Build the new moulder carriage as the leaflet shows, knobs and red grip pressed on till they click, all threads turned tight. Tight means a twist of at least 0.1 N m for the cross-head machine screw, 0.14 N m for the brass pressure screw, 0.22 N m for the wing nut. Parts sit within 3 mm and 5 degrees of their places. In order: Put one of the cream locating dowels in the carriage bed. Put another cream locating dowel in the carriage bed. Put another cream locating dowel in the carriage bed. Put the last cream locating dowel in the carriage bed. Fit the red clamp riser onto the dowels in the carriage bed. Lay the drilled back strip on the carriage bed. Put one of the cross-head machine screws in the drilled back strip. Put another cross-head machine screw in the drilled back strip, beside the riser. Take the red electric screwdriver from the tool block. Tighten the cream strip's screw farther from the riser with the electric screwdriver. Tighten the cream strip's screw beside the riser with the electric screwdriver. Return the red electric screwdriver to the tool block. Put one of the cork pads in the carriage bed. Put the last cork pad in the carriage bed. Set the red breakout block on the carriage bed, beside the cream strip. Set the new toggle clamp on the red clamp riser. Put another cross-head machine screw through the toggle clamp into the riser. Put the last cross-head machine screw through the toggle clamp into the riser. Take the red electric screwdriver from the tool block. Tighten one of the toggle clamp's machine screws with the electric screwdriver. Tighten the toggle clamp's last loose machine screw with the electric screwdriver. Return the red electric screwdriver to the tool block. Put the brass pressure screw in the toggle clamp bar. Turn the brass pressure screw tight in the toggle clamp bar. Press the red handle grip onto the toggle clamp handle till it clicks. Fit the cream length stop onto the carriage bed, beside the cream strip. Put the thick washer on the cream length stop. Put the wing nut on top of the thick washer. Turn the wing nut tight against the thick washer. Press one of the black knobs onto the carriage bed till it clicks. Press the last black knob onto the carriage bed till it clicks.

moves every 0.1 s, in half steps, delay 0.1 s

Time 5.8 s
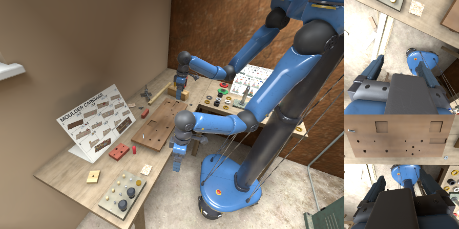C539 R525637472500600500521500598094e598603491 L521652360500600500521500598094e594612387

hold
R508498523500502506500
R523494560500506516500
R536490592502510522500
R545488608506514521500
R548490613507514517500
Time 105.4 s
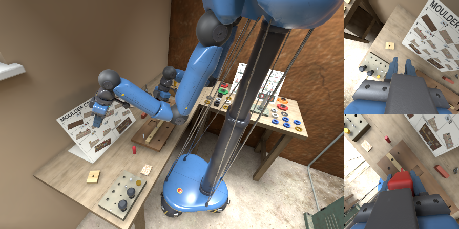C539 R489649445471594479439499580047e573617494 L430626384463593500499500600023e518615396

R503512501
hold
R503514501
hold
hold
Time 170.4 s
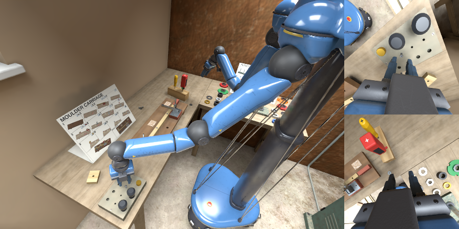C539 R577641561474593527573500568038e629631490 L462686350500600500406500465028e538610364

L505534493
L501530497
L500518500
hold
hold
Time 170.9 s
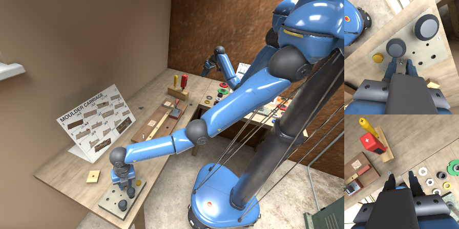C539 R577641561474593527573500568038e629631490 L462693349500600500407500464028e536608363

L501498502501500502472
hold
L502500499
hold
hold
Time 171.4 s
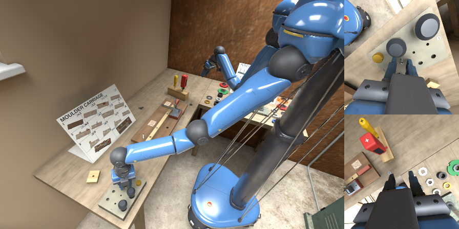C539 R577641561474593527573500568038e629631490 L462693349500600500407500464028e537609363

hold
hold
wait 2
L500500500
L499502498
hold
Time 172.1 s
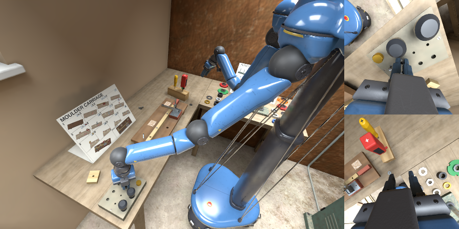C539 R577641561474593527573500568038e629631490 L462693349500600500407500464010e537609363

hold
hold
L499468498
L504436503
L528432524499506498500
L554440549499512498500
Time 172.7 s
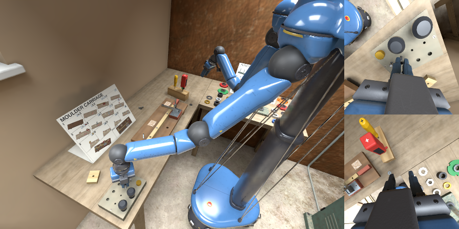C539 R577641561474593527573500568038e629631490 L462686349499600500407499464010e540612363

L567446567500514500500
L570450577499514498500
L564462587501516497500
L557472595501518497500
L549484603501518497500
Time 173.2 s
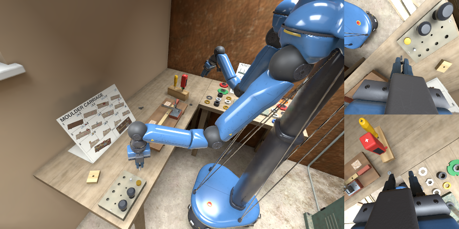C539 R577641562474593527573500568038e629631490 L479672367499600500403499476010e558624372

L544494610502518499500
L542498615502518499500
L541498616500518500500
L541500616500518500500
L541500616502518499500
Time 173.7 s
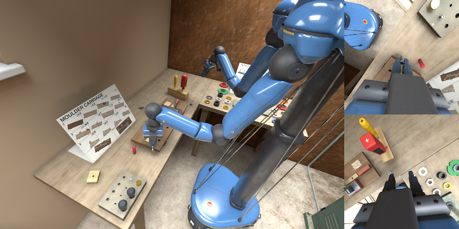C539 R577641561474593527573500568038e629631490 L491670397499600499400499493010e568628381

L540500614502518499500
L540500614502518499500
L541500616502518499500
L540500614502518499500
L538500615500518500500
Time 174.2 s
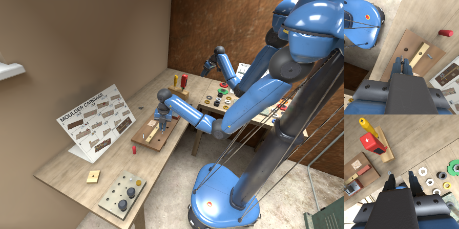C539 R577641561474593527573500568038e629631490 L503670429500600500401500511010e570627390

L538500615500518500500
L541498616502518499500
L540498614502518499500
L538498615502518499500
L538500611502518499500
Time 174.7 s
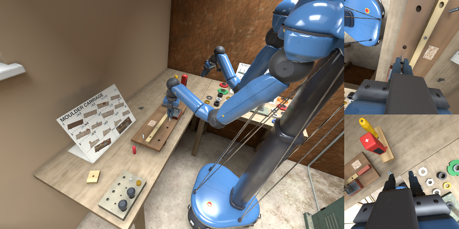C539 R577641561474593527573500568038e629631490 L513670461500600499404500528010e568622405

L530512586503514501500
L518524554503508501500
L508518525
hold
L501500497500500500500
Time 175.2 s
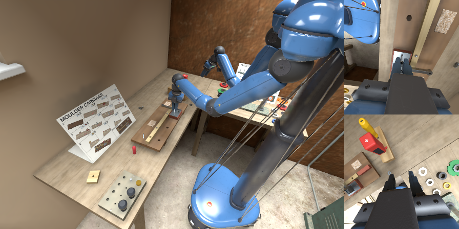C539 R577641562474593527573500568038e629631490 L520673481500600500407500538010e567616416

hold
L500502500
L500510504
L499518507
L498518505
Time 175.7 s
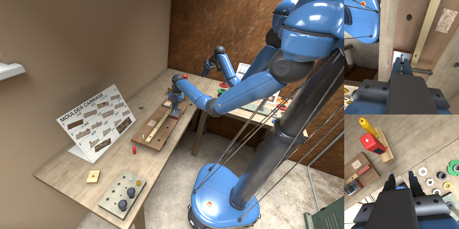C539 R577641561474593527573500568038e629631490 L520675482500600500407500538010e567616417

L499512503
L500510500
L500510500
hold
L500502500
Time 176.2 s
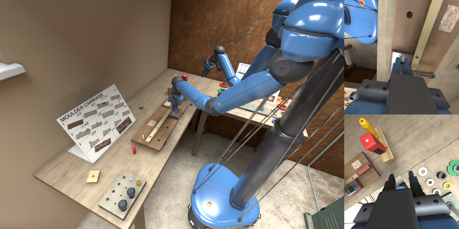C539 R577641561474593527573500568038e629631490 L520679482500600500407500538010e566616417

hold
hold
L499516498
L499530498
L501528497
L500522500
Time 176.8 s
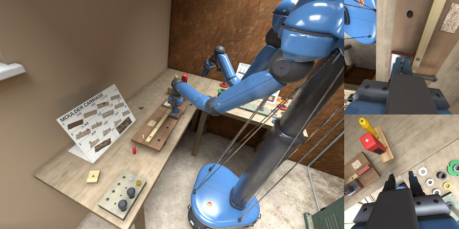C539 R577641561474593527573500568038e629631490 L520683482500600500407500538010e566615418

L500512500
hold
hold
L499502498500500500513
hold
hold
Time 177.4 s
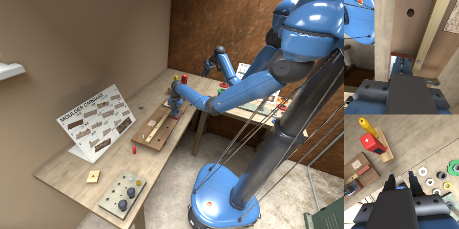C539 R577641561474593527573500568038e629631490 L520685482500600500407500538010e566615418

hold
L500500500
hold
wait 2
L500486500
L496476493500502500505
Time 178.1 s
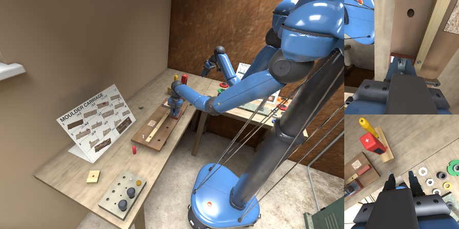C539 R577641561474593527573500568038e629631490 L520686482500600500407500538023e566615418

L480482452500516500500
L460494408500528500500
L452502387500534500500
L450504382500536500500
L451504381500536500500
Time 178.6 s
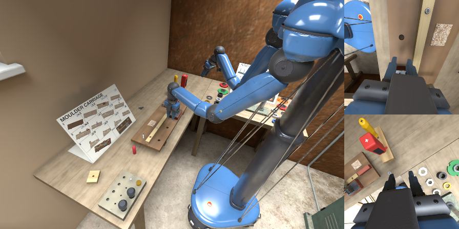C539 R577641562474593527573500568038e629631490 L513682466500600501416500554028e567621407

L451504384498536501500
L451504386497536499500
L451504386497536499500
L449504385498536501500
L449504385498536501500
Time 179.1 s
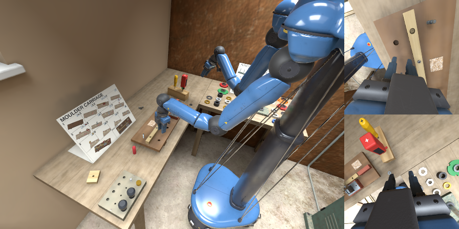C539 R577641562474593527573500568038e629631490 L499683433500600500440500580028e567626392

L450504382498536501500
L451506384500536500500
L451504384500536500500
L449504385498536501500
L449504385498536501500
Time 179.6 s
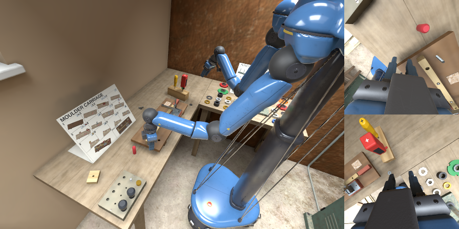C539 R577641561474593527573500568038e629631490 L485685400500600501470499596028e562625382

L451502384498536501500
L449502385498534501500
L451504388498534501500
L457502401498530501500
L466500423498524501500
